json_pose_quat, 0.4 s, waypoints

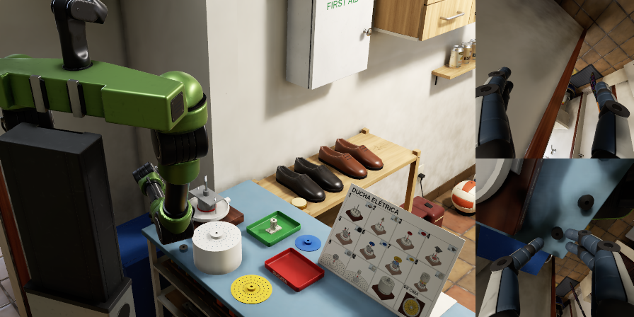R 510 99 918, -2 -3 -100, -100 -5 2, 33, tips 0 -25 145, 12 24 146, -12 24 146. L 532 686 1112, 33 34 -88, -94 6 -33, 126, tips 0 75 145, 12 -74 147, -12 -74 147. Base. Camera -994 -765 2129, 82 30 -49, 34 -94 -2
{"right": {"position": [0.510, 0.099, 0.918], "rotation": [0.015, 0.726, -0.688, 0.004], "gripper": 0.033, "thumb": [0.000, -0.025, 0.145], "index": [0.012, 0.024, 0.146], "middle": [-0.012, 0.024, 0.146]}, "left": {"position": [0.532, 0.686, 1.112], "rotation": [0.247, -0.685, 0.686, 0.004], "gripper": 0.126, "thumb": [0.000, 0.075, 0.145], "index": [0.012, -0.074, 0.147], "middle": [-0.012, -0.074, 0.147]}, "base": [0.000, 0.000, 0.000]}

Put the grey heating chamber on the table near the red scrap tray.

{"right": {"position": [0.566, 0.029, 1.054], "rotation": [0.004, 0.687, -0.727, 0.003], "index": [0.012, 0.025, 0.146], "middle": [-0.012, 0.025, 0.146]}}
